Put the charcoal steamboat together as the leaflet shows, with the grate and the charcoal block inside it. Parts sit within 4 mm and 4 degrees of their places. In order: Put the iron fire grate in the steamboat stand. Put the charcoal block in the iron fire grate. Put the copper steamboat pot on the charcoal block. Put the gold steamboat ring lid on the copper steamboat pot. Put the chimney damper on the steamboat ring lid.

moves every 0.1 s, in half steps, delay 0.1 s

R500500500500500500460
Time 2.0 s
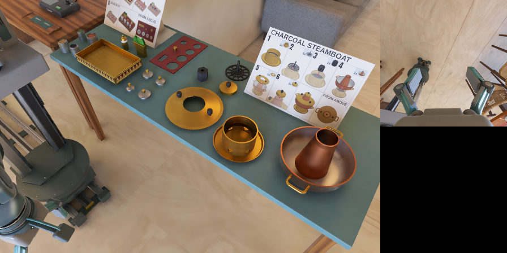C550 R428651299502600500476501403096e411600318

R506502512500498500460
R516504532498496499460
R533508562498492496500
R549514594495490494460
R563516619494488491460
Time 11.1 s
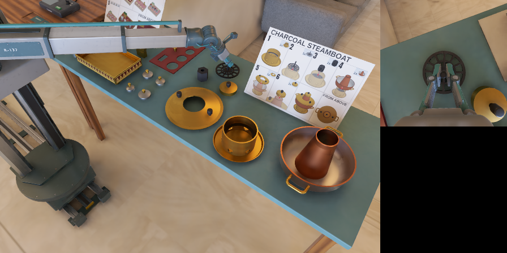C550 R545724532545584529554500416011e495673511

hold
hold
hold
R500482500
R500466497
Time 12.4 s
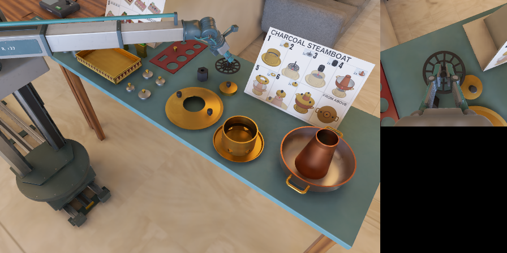C550 R543709522545585528553500415011e493659502

hold
R500496497
hold
hold
R499490474
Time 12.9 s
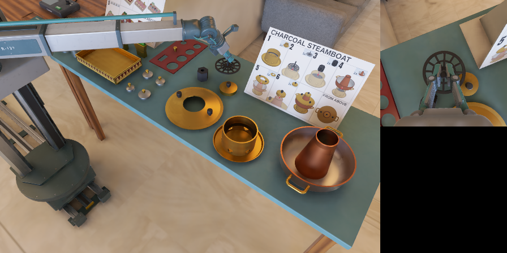C550 R543708521546585528552500415011e492658501

R499480444
R499468404500502500500
R499460377
R501458358500504500500
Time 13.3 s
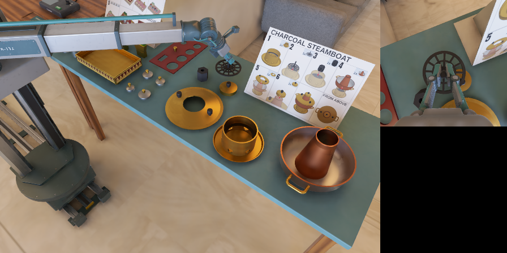C550 R543704509546585528552500415011e492655491

R502458350
R505460346501504498500
R509462344
R510468343
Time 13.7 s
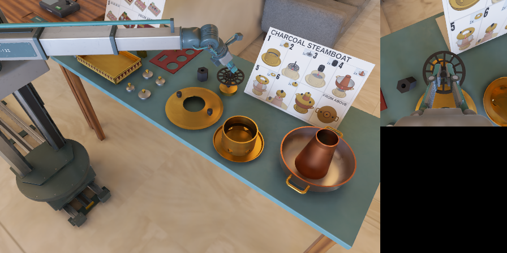C550 R544698486547584527550500414011e492650471

R510474343500502500500
R510480340
R510486340
R507490340
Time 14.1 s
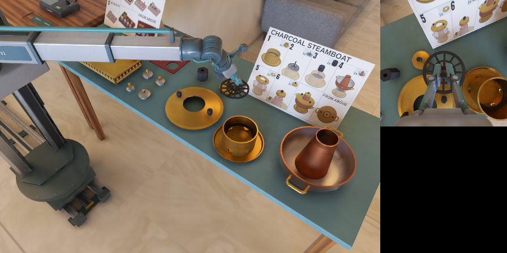C550 R545695462547584527550500413011e494647450

R507496340
R504502341
R503506342
R502514354
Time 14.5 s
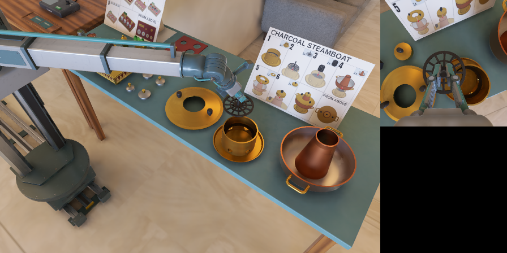C550 R546695438547584527550500413011e495647428

R500518373
R500526410
R499528444
R498522476
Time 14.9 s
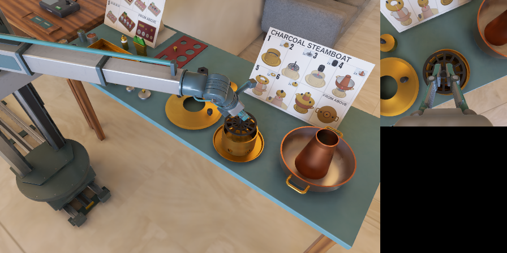C550 R546698421547584527550500413011e496650413

hold
hold
hold
hold
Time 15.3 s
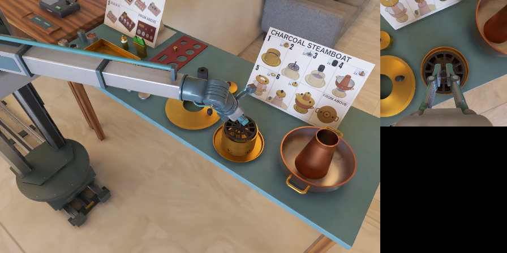C550 R546700420547584527550500413011e496652412

R501504498500502500500
R501510498
R500518500
R500524500
R500532500498500499500
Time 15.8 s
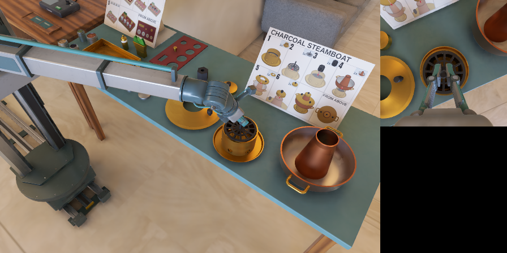C550 R546702420547584527549500413011e496654412

R500540500
R500544500
R499542502
R500532500
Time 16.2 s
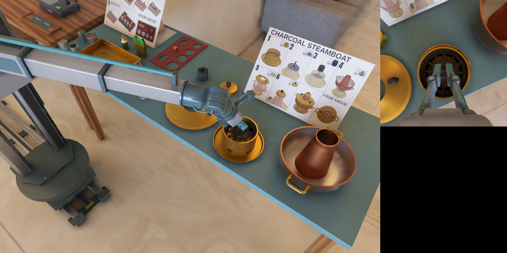C550 R546709420547584526549499413011e496660413

R500524500
hold
hold
hold
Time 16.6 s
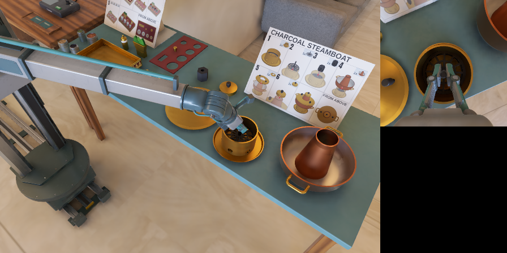C550 R547712420547584526549499413011e496662412

R497502500500500500517
hold
hold
R500502500
hold
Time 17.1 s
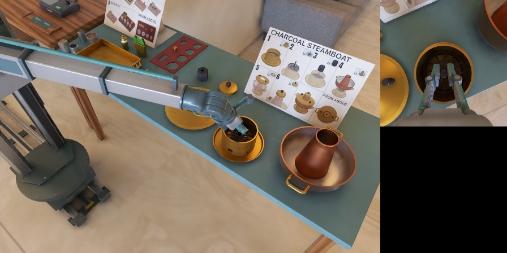C550 R546712420547584526549499413028e495663413

hold
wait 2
R500476500
R500452500500500500540
R500434503500496500540
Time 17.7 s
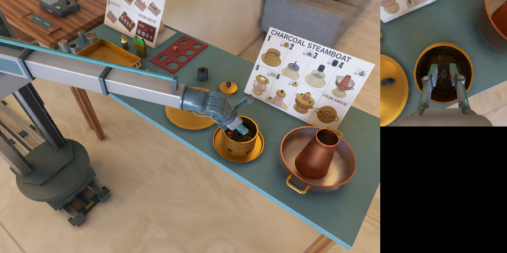C550 R546711420547584526549499413028e495661412

R497430510498488499540
R494436535497474498539
R487442568492458497500
R480450604491444496500
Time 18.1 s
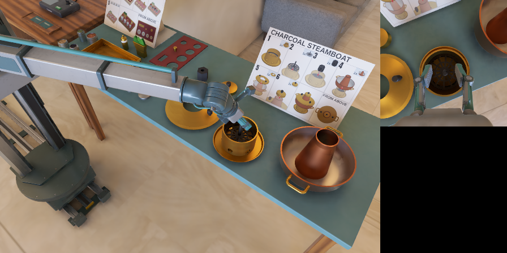C550 R546701423546584529555498417066e496652414

R471460633491438496500
R463482650495438496500
R457502655497444498500
R451522656500454500500
